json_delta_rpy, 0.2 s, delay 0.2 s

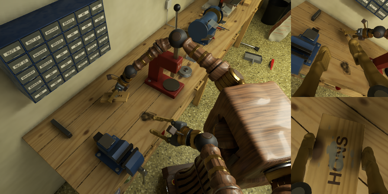R 605 -445 106, 59 7 -81, -27 -92 -28, 89. L 417 -77 329, 68 -64 -35, -31 -69 66, 36. Camera 518 287 977, -10 -62 -78, -99 15 1

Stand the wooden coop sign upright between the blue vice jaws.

{"right": {"position": {"x": -11.0, "y": 36.9, "z": 12.0}, "rotation": {"roll": 5.8, "pitch": 0.4, "yaw": 5.0}, "grip": 0.75}, "left": {"position": {"x": 2.9, "y": -26.6, "z": -17.2}, "rotation": {"roll": -0.3, "pitch": 6.9, "yaw": 4.6}}}
